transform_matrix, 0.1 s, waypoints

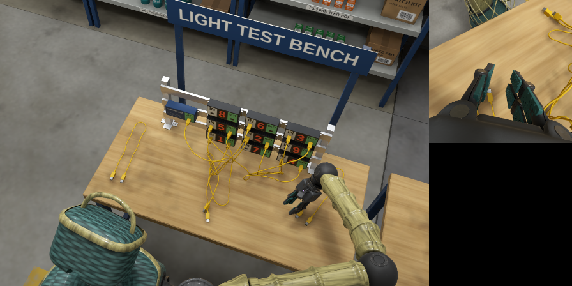R 597 -552 946, -22 38 -90, 87 48 -1, 36. Base. Camera -192 -264 2591, 54 4 -84, 11 -99 3
matrix: -0.433 0.875 -0.216 0.597 0.789 0.484 0.379 -0.552 0.436 -0.007 -0.900 0.946; gripper: 0.036
base: 0.000 0.000 0.000

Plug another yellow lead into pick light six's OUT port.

matrix: -0.597 0.734 -0.323 0.606 0.652 0.679 0.339 -0.582 0.468 -0.008 -0.884 0.913
